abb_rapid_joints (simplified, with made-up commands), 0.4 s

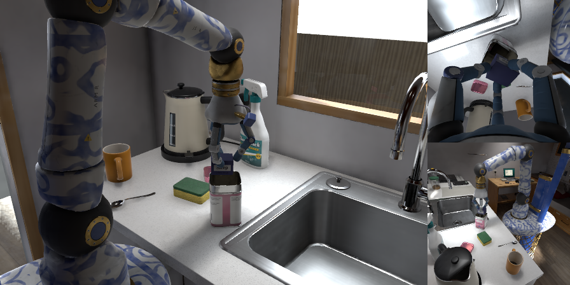R joints -7 5 -7 110 1 66 -134, 431 8 1078, -1 1 -100, -69 72 1, 39, tips 0 -25 144, 26 12 146, -27 12 146. Torso joints 536. Camera -171 -519 1438, 68 63 -38, 68 -74 -2
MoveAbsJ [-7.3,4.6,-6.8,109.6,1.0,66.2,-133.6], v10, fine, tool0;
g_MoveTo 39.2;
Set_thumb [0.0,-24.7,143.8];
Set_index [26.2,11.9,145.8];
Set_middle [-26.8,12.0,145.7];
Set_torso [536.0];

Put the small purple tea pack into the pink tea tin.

MoveAbsJ [-6.5,7.2,-7.1,111.4,1.4,61.7,-135.0], v80, fine, tool0;
g_MoveTo 24.2;
Set_thumb [0.0,-24.3,143.6];
Set_index [16.2,9.8,142.9];
Set_middle [-16.8,9.9,142.7];
